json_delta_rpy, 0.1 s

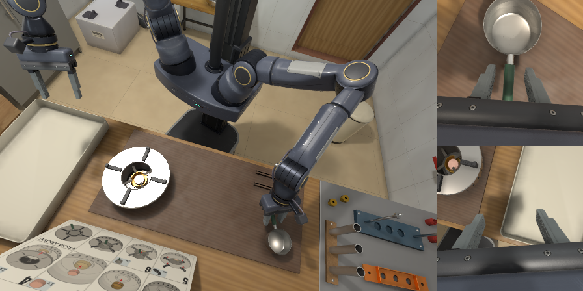R 540 -176 254, 33 26 -91, 61 -79 0, 75. L 438 543 59, 27 26 -93, 69 -73 0, 42. Base. Camera 687 372 759, -47 -16 -87, -53 84 13

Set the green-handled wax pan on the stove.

{"left": {"position": {"x": 0.1, "y": 0.0, "z": -0.3}, "rotation": {"roll": 0.0, "pitch": 0.0, "yaw": 0.2}}}
